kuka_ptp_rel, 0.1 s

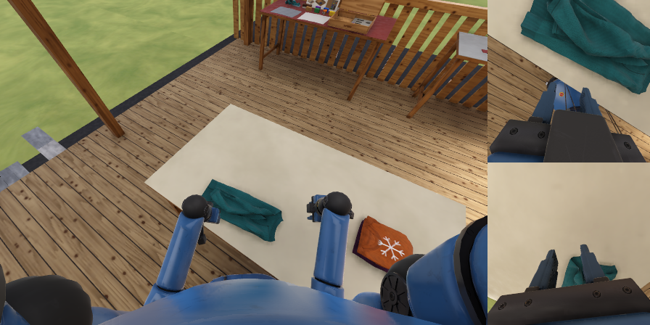R joints 19 -14 122 5 -93 -101, 386 -297 143, 26 1 -96, -96 13 -26, 40. L joints -18 -12 120 1 -96 6, 380 114 137, 18 -8 -98, -21 -98 4, 43. Torso joints 795. Base. Head -3 54. Camera 104 -2 911, 58 -3 -81, -5 -100 0

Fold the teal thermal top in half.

R: PTP_REL {A1 -0.44, A2 0.29, A3 -0.21, A4 -0.11, A5 -0.35, A6 -0.06}
L: PTP_REL {A1 -0.26, A2 0.08, A3 -0.16, A4 0.06, A5 0.05, A6 0.02}
